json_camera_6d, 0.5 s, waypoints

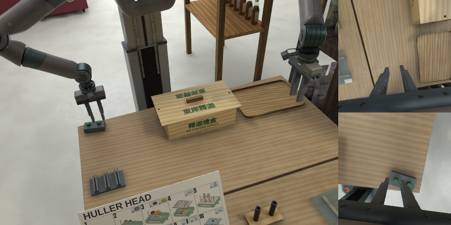R -342 27 1379, 8 75 66, -96 23 -14, 36. L 507 -68 1142, 7 75 66, -25 -63 74, 35. Base. Camera 1692, -8 -75 -66
{"right": {"position": [-0.342, 0.027, 1.379], "rotation": [0.261, 0.623, -0.738, -0.962, 0.234, -0.142], "gripper": 0.036}, "left": {"position": [0.507, -0.068, 1.142], "rotation": [-0.965, 0.221, -0.142, -0.252, -0.626, 0.738], "gripper": 0.035}, "base": [0.000, 0.000, 0.000]}

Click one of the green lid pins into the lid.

{"right": {"position": [-0.345, 0.045, 1.398], "rotation": [0.267, 0.618, -0.739, -0.960, 0.234, -0.152], "gripper": 0.036}, "left": {"position": [0.507, -0.068, 1.142], "rotation": [-0.964, 0.226, -0.140, -0.253, -0.622, 0.740], "gripper": 0.035}, "base": [0.000, 0.000, 0.000]}
